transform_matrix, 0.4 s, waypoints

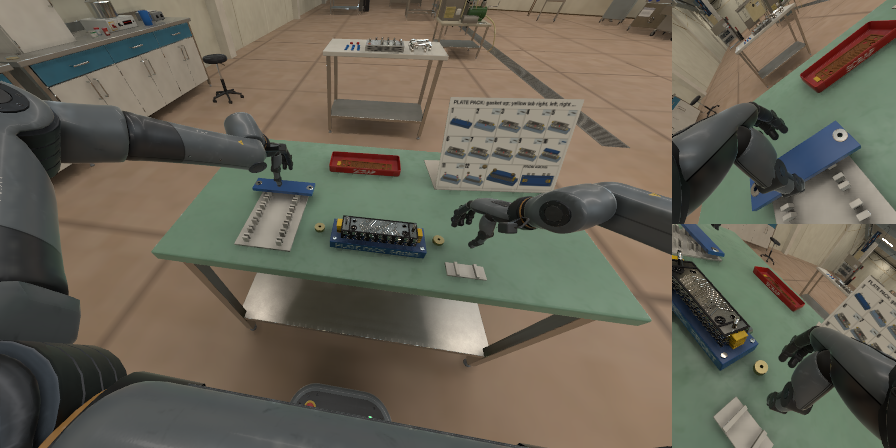R 535 -268 93, 1 8 -100, 94 33 3, 51, tips 17 13 124, 27 80 125, 6 82 125, -16 81 121. L 711 273 92, 1 -7 -100, -100 1 -1, 71, tips 17 -3 123, 28 -90 125, 6 -91 125, -17 -90 121. Base. Camera 127 11 542, 65 9 -75, 14 -99 0
right matrix: -0.328 0.945 0.007 0.535 0.942 0.326 0.079 -0.268 0.072 0.032 -0.997 0.093; gripper: 0.051; thumb: 0.017 0.013 0.124; index: 0.027 0.080 0.125; middle: 0.006 0.082 0.125; ring: -0.016 0.081 0.121
left matrix: -0.015 -1.000 0.007 0.711 -0.998 0.015 -0.068 0.273 0.068 -0.008 -0.998 0.092; gripper: 0.071; thumb: 0.017 -0.003 0.123; index: 0.028 -0.090 0.125; middle: 0.006 -0.091 0.125; ring: -0.017 -0.090 0.121
base: 0.000 0.000 0.000

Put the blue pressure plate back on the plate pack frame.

right matrix: -0.335 0.942 0.006 0.536 0.939 0.334 0.078 -0.267 0.072 0.031 -0.997 0.093; gripper: 0.050; thumb: 0.017 0.014 0.124; index: 0.027 0.081 0.125; middle: 0.006 0.080 0.125; ring: -0.016 0.080 0.121
left matrix: -0.015 -1.000 0.007 0.711 -0.998 0.015 -0.068 0.273 0.068 -0.008 -0.998 0.083; gripper: 0.066; thumb: 0.017 -0.008 0.123; index: 0.028 -0.089 0.125; middle: 0.006 -0.090 0.125; ring: -0.016 -0.090 0.121
